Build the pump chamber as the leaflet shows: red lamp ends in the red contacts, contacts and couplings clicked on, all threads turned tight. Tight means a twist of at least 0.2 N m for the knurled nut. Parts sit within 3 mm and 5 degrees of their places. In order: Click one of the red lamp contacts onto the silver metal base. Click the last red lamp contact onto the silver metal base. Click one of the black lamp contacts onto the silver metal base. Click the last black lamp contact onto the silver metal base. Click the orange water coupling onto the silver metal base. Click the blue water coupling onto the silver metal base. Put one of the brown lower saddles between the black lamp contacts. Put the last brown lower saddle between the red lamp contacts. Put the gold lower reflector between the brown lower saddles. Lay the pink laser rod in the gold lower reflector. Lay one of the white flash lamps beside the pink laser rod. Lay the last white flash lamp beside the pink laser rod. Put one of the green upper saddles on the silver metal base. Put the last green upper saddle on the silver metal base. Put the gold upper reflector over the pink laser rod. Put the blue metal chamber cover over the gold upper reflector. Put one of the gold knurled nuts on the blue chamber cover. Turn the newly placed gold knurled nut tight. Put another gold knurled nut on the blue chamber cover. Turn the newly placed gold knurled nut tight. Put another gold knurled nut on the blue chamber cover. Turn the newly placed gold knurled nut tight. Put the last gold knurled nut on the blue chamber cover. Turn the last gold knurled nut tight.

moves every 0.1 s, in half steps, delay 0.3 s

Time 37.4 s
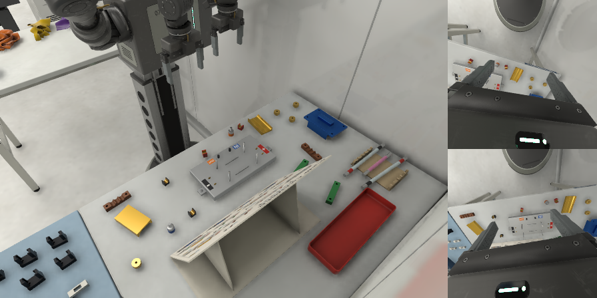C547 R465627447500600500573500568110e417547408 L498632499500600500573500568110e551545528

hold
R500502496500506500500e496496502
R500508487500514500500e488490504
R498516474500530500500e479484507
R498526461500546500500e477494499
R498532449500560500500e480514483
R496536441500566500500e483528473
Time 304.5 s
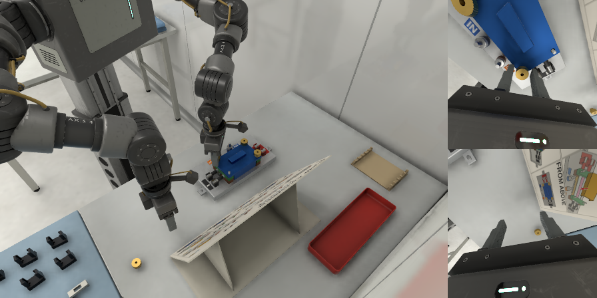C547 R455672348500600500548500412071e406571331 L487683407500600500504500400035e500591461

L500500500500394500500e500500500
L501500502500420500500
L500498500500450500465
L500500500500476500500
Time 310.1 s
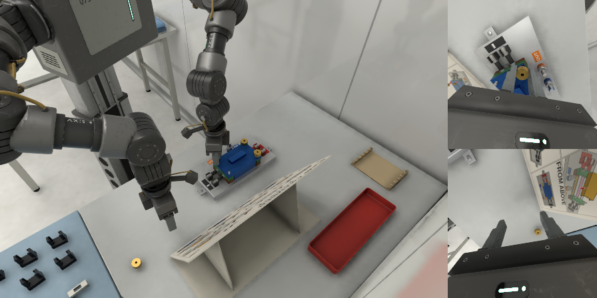C547 R455672348500600500548500412071e406572331 L487683407500600500505500600024e497575455

L500498500500560500500
L500498500500546500500
L500498500500518500500
hold
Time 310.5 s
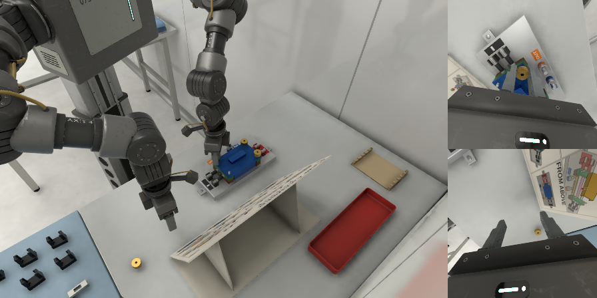C547 R455672348500600500548500412071e406572331 L487683407500600500526500596023e496574454

hold
L498500501500506500512
L498500501500500500500
L498500501500462500500
L501500502500420500500
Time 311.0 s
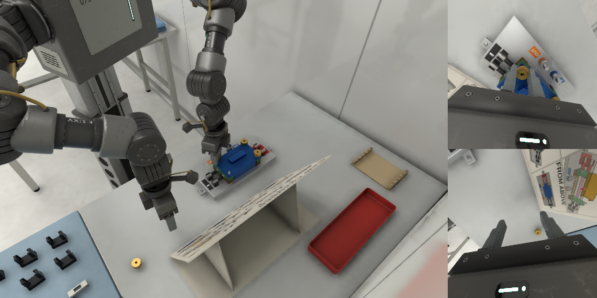C547 R455672348500600500548500412071e406572331 L487683407500600500533500594022e495573454

L500500500500400500500
L503500501500400500500
L500500500500402500500
L500500500500402500500
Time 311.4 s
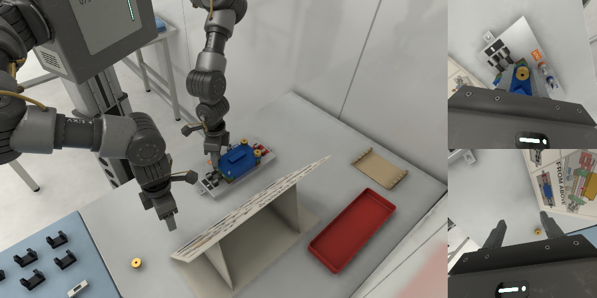C547 R455672348500600500548500412071e406572331 L487683407500600500496500600035e497577456

L500500500500400500500
L500500500500400500500
L500500500500400500500
L501500502500400500500
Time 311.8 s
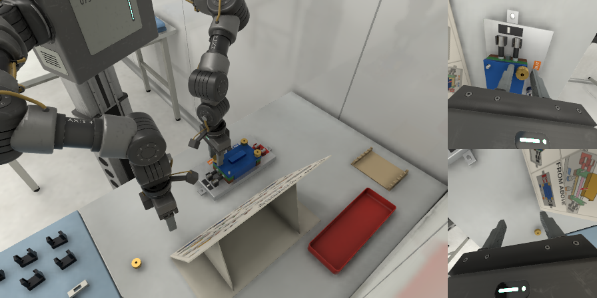C547 R455672348500600500548500412071e406572331 L487683407500600500429500571035e500583458

L500500500500400500500
L500500500500406500500
L498500501502428499500
L500500500502454499466
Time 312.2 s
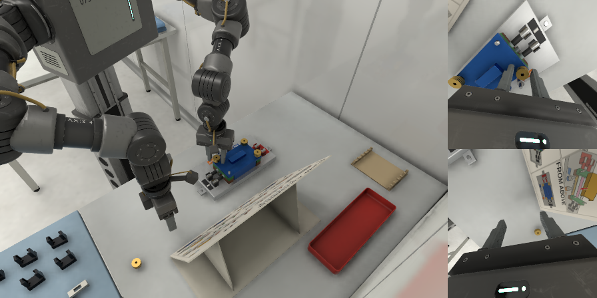C547 R455672348500600500548500412071e406572331 L488683407499600500400499504035e501589460

L500500500500478500500
hold
hold
L498498501500504500500
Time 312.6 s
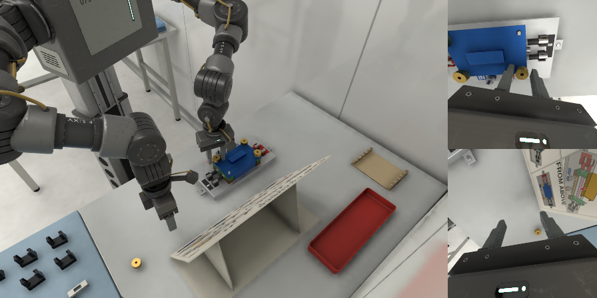C547 R455672348500600500548500412071e406572331 L487683407500600500409500459025e501592461

L498498501500532500500
L498498501500558500500
L500498500500548500500
L500498500500520500500
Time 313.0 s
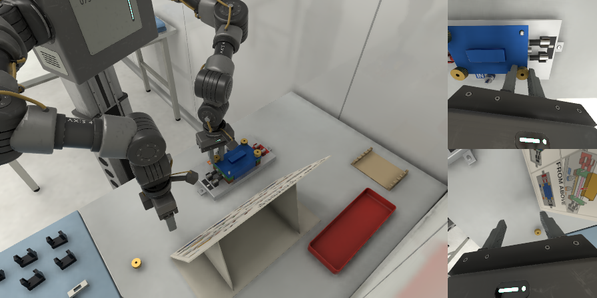C547 R455672348500600500548500412071e406572331 L487683407500600500406500465023e501591461

hold
hold
L500498500500502500512
hold
